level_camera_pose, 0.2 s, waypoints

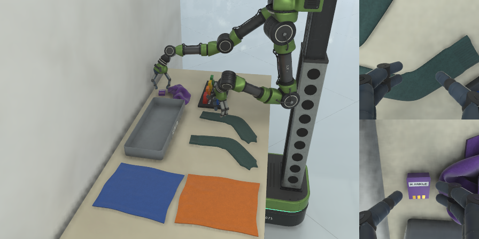R -156 1035 1950, 2 95 -31, 100 -1 4, 54, tips 0 -36 145, 12 35 147, -12 35 147. L 178 998 1568, 0 100 0, -44 0 90, 53, tips 0 36 145, 12 -35 146, -12 -34 146. Base. Camera 1080, -2 55 83, 100 4 0
R461759737502595469600499504054t500500500i500500500m500500500 L545749642500600500456500590053t500500500i500500500m500500500 B500500500

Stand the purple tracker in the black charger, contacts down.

R461759737501595469600500504055t500499500i500501500m500501500 L545750642500600500456500590054i500499500m500499500 B501500500
